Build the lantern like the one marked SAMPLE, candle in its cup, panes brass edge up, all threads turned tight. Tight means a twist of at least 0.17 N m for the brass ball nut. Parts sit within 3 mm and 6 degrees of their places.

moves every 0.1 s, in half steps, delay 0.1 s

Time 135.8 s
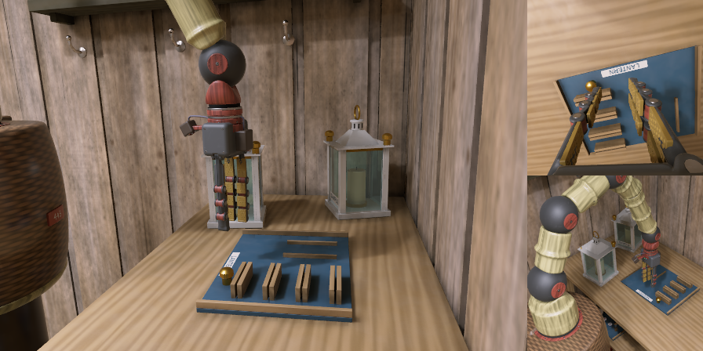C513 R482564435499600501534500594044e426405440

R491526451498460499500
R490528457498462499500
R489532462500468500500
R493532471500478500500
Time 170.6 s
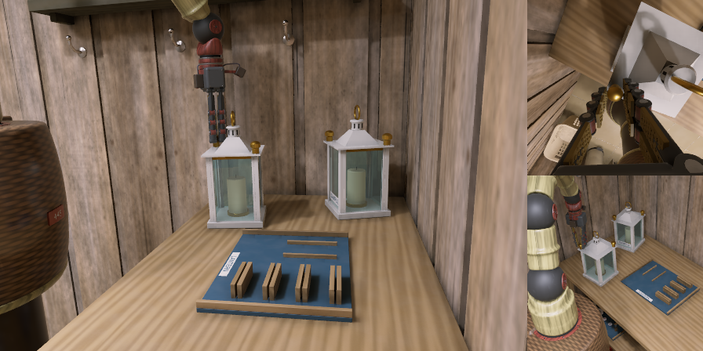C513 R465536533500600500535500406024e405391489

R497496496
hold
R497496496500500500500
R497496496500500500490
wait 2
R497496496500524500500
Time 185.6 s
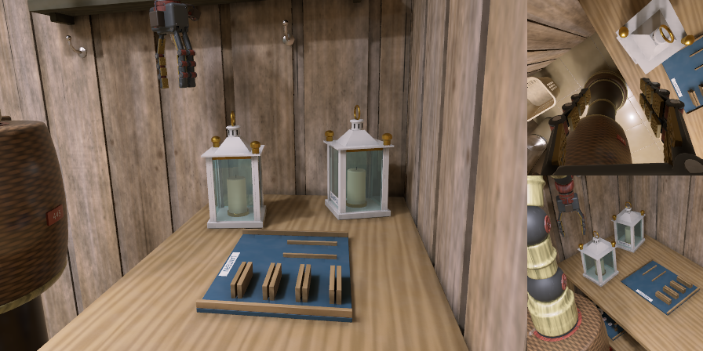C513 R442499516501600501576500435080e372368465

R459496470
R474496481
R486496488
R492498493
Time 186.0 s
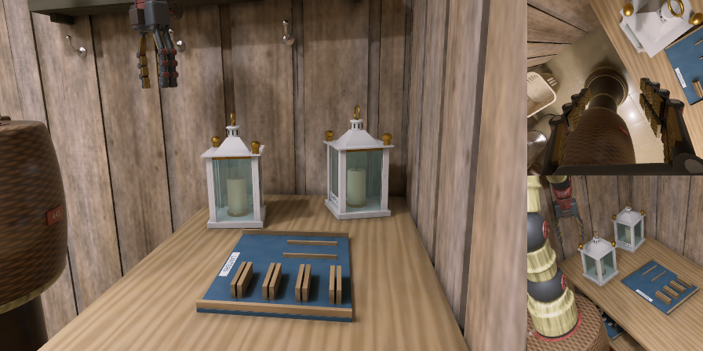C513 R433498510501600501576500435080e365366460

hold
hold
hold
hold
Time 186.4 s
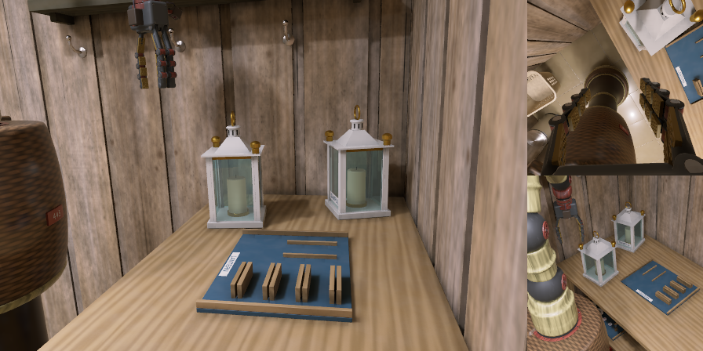C513 R433498509500600501576500435080e365366460

hold
hold
hold
hold
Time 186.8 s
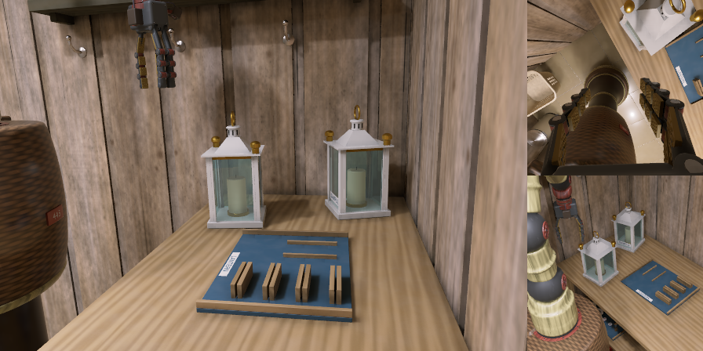C513 R433498509500600501576500436080e365366460

hold
hold
hold
hold
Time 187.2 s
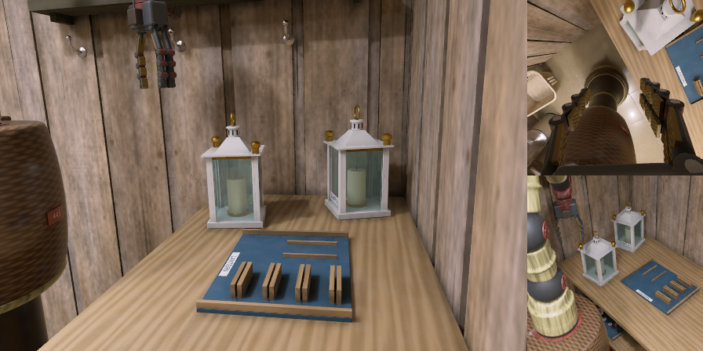C513 R433498509500600501576500436080e365366460

done
